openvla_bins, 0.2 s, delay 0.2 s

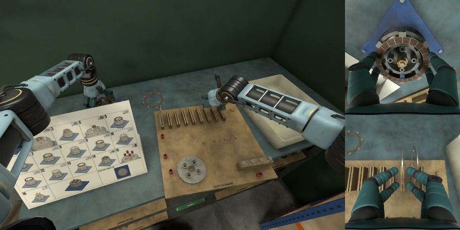R 173 -61 728, -10 8 99, 98 -13 11, 16, tips 19 -16 131, 19 16 131, -19 16 131, -19 -15 131. L -331 -47 760, 1 65 76, 47 -67 57, 100, tips 19 58 132, 19 -58 132, -19 -58 132, -19 58 132. Base. Head 10 50. Camera 644, 0 -65 -76

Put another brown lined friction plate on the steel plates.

128 128 130 128 128 128 36 128 128 128 128 128 128 128 128 128 128 128 128 128 128 128 128 128 128 194 128 128 128 129 128 128 129 128 128 129 129 128 128 128 128 128 128
